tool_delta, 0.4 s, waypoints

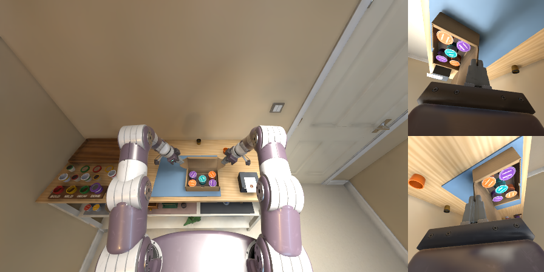R 127 732 532, -43 89 17, -35 1 -94, 2. L -145 731 532, 43 89 16, -34 0 94, 2. Base. Camera 904, 0 69 72, 100 0 0

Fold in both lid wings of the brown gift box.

R498518501524497540502 L498481501477498460502 B500500500
